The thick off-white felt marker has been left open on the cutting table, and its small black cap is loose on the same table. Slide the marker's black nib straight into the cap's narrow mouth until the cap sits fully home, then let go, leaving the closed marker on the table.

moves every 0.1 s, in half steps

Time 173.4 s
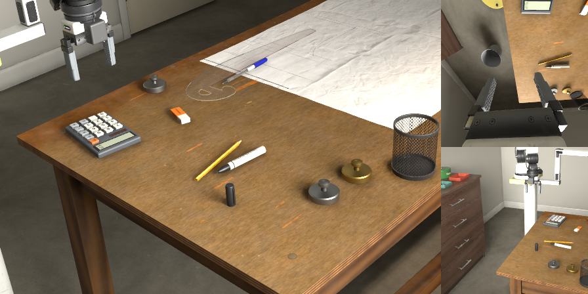C530 R434632546500600500571500570068

R500500500500500500464
R507502500500496500500
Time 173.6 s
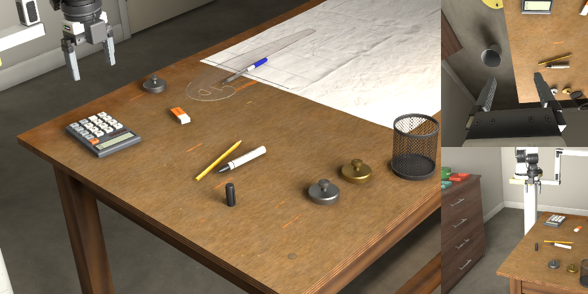C530 R434632546500600500571500570055

R518504503500488500500
R533508506500478500500
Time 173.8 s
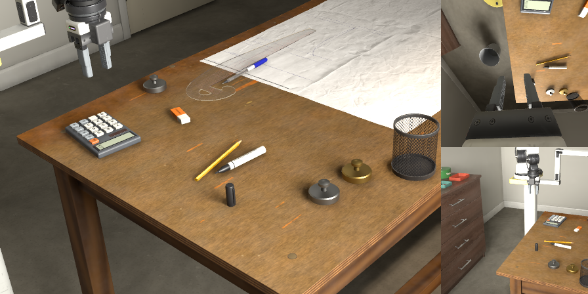C530 R436632546500600500569500573032

R545512506500470500500
R552514507500464500500
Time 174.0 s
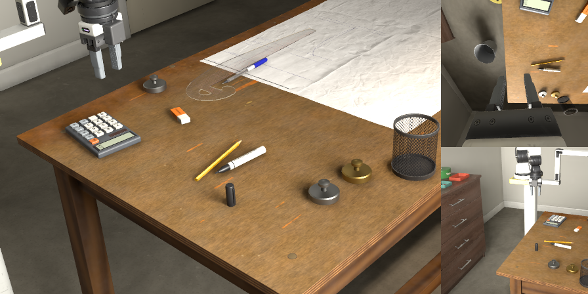C530 R442634547500600500557500582032

R555516508500462500500
R556520509500462500500
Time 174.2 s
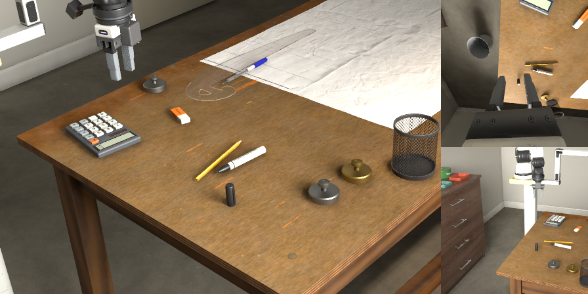C530 R447635547500600500548500588032

R556522509500464500500
R555526508500464500500
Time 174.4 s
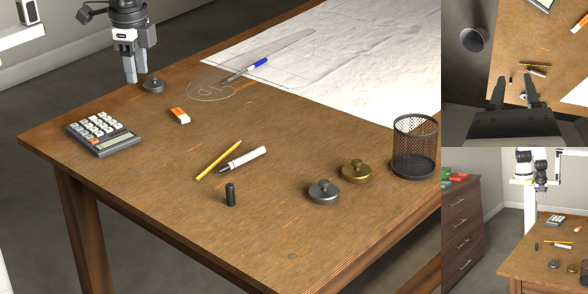C530 R454638549500600500532500595032

R555530508500464500500
R553534509501464497500
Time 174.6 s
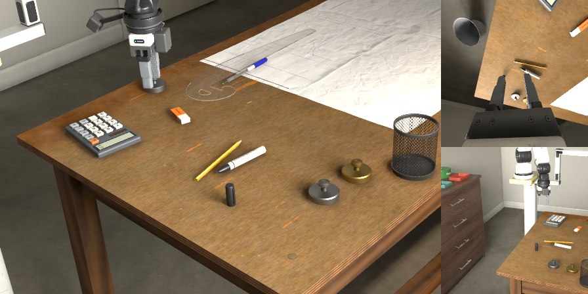C530 R460642550500600500519500598032

R553536509501464495500
R552538507499464491500
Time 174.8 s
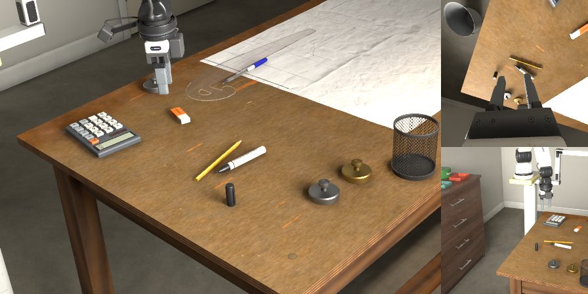C530 R466646550502600500506499600032

R552542507499466487500
R551546508501466486500
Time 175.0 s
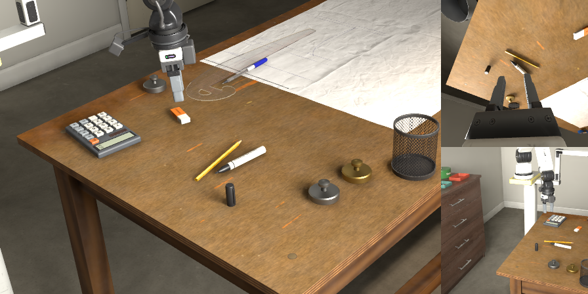C530 R472651551507600501493500600032

R551548508501466486500
R551550508503466485500
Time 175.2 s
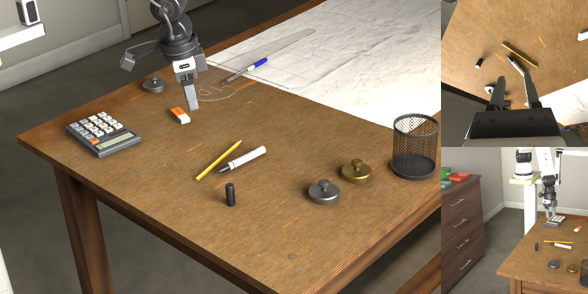C530 R477656552512599503480500598032

R551554508504466486500
R552556507504466486500
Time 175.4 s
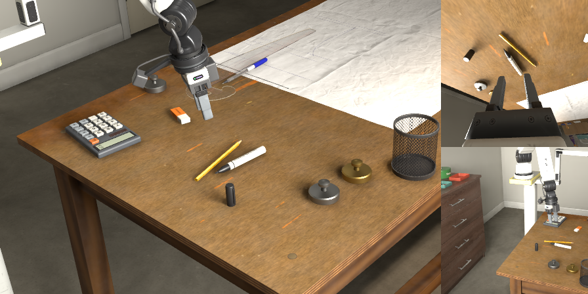C530 R483662553516599506468500595032

R551558508505466485500
R549560509506466487500
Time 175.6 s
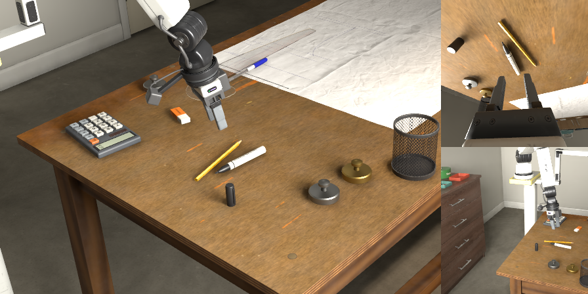C530 R488669554520597510456499590032

R546562508506466487500
R535554505505470488500
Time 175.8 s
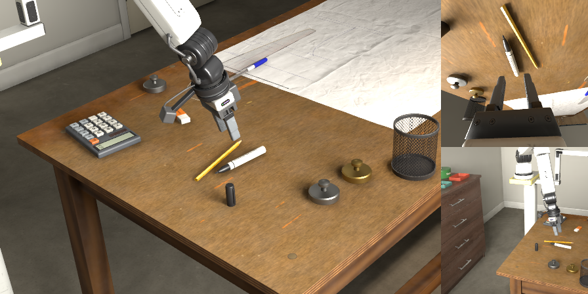C530 R493675555523596515445500584032

R522542501504478491500
R510524501504488495500
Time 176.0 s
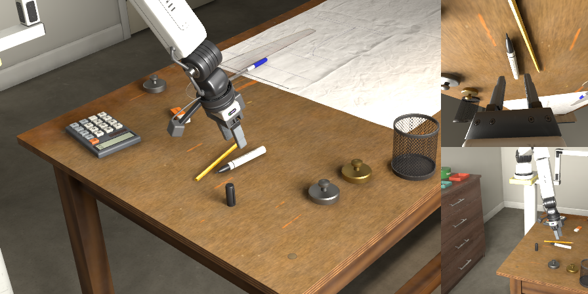C530 R495678555524595518440500580032

hold
R500502500500498500500
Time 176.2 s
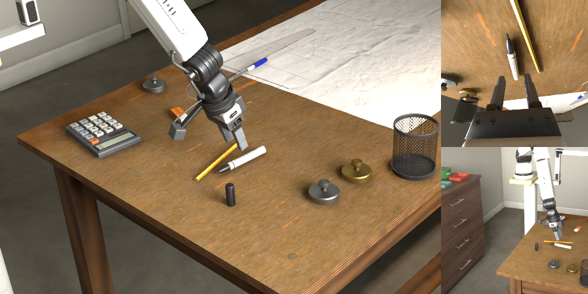C530 R495680555524595519439500579032

R500500500
hold
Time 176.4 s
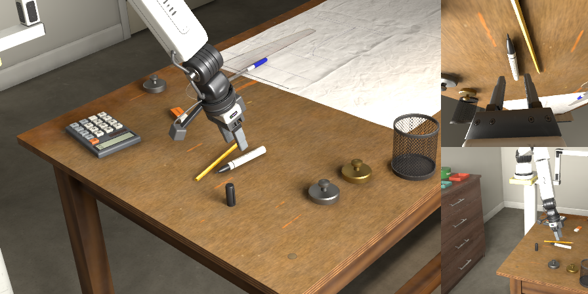C530 R495680555524595519438500579032

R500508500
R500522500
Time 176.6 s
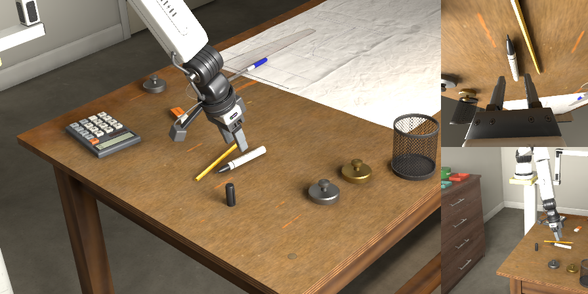C530 R495680555524595519438500579032

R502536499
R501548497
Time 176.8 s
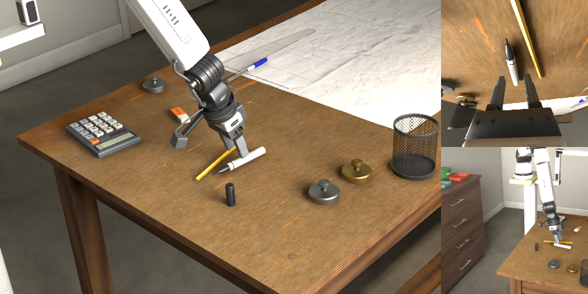C530 R495685555524595519438500579032

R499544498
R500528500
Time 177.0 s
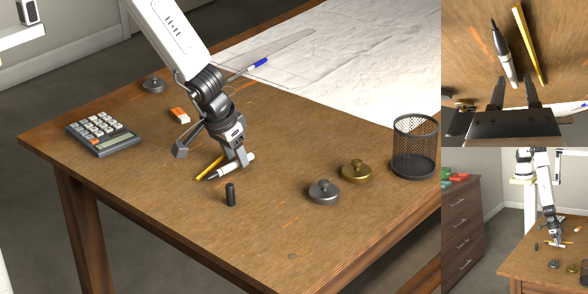C530 R495690555524595519438500579032

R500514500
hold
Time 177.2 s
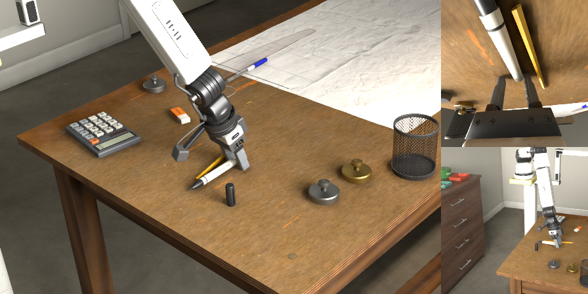C530 R495691555524595519438500579032

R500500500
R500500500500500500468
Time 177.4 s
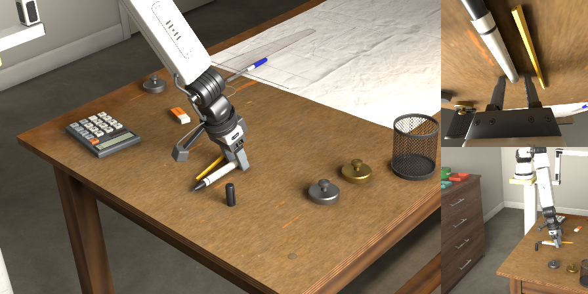C530 R495691555524595519439500579032

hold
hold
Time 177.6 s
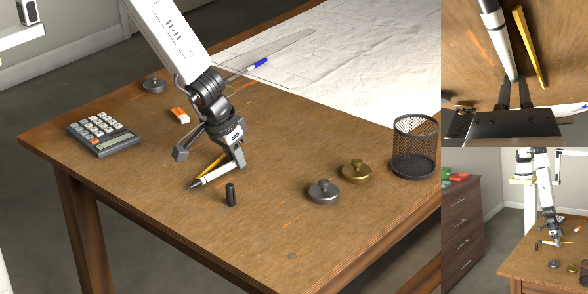C530 R495691555524595519439500579014

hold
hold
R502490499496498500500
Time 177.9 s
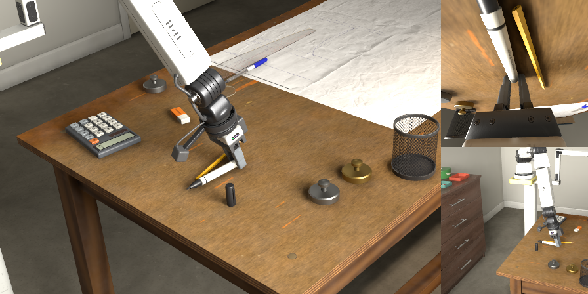C530 R495691555524595519439500579013

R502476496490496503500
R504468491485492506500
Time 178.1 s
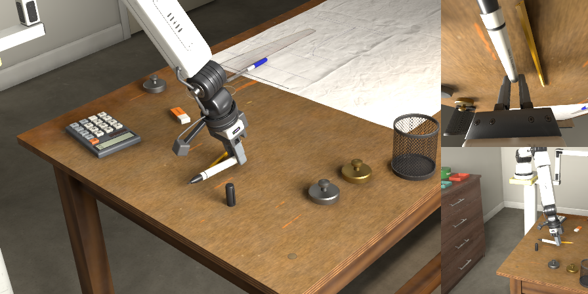C530 R495688554522596515437503577013

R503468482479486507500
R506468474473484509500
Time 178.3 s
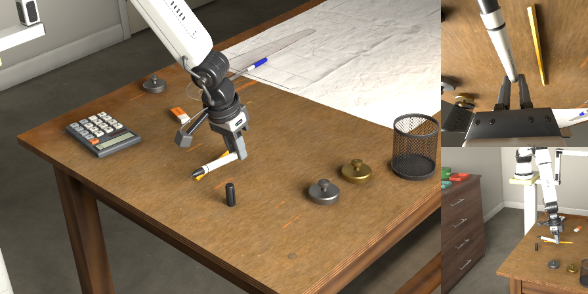C530 R496684552519598508432507573013

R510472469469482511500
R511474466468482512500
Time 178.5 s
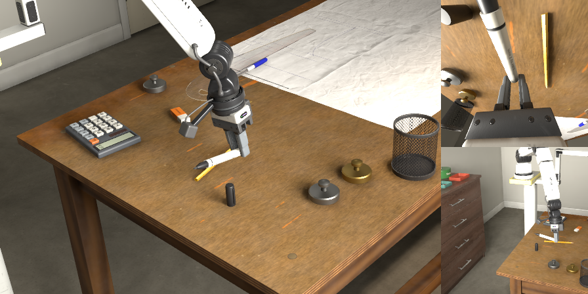C530 R497681548515599498427512567013

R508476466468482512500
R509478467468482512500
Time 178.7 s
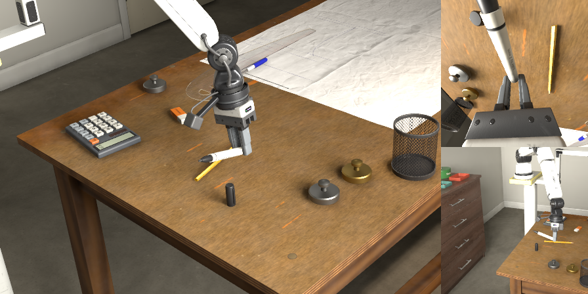C530 R498679546512599489423516562013

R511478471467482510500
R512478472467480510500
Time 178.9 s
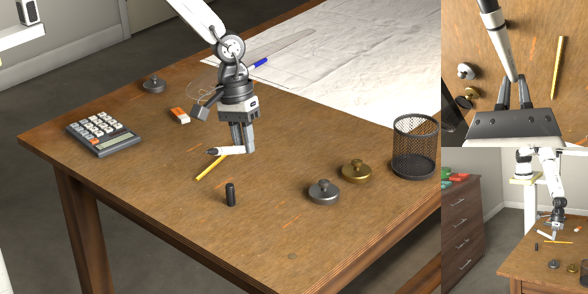C530 R499676542509596475418521553013

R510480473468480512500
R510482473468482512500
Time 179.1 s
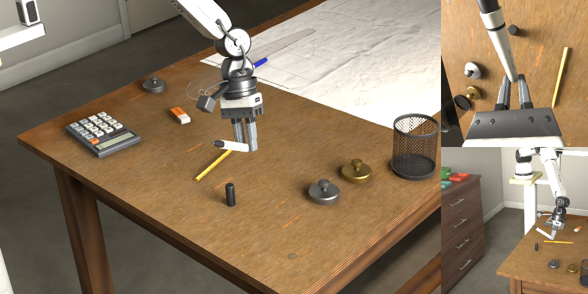C530 R500674539507593464413523544013

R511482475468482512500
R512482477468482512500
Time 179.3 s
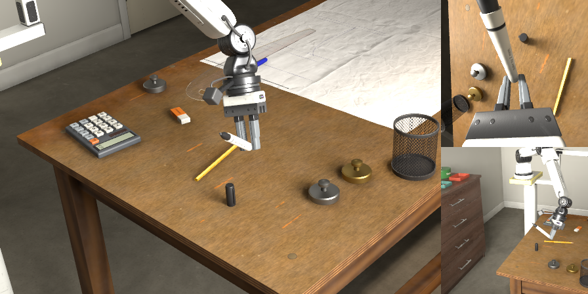C530 R502672536505588453409524535013

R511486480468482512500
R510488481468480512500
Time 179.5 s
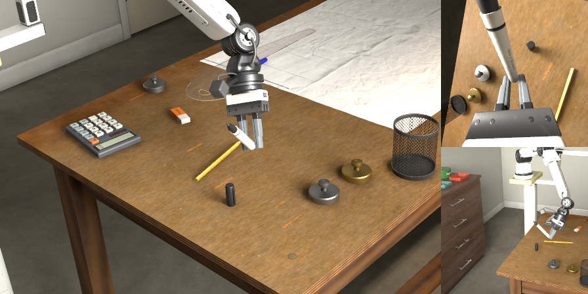C530 R503671534505582443406524526013

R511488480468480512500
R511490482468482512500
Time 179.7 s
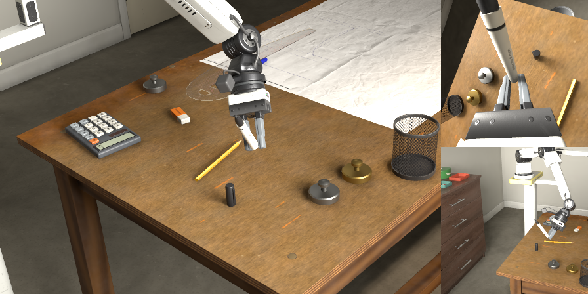C530 R504669532506575434404522516013

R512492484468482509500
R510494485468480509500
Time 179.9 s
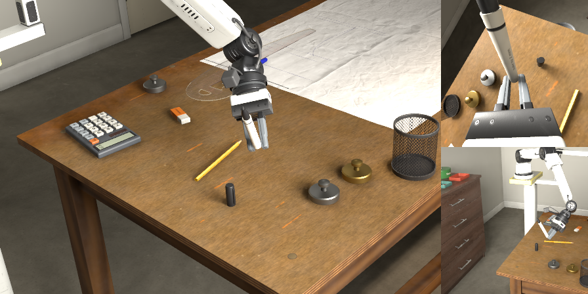C530 R505669530508569428403520509013

R510496485468482512500
R510498485468482512500
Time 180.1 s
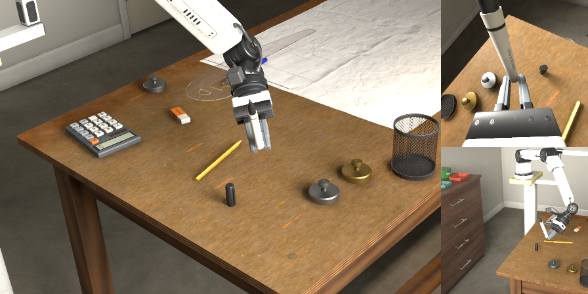C530 R506668528511558419401516498013

R511500487468482512500
R509502488468480512500
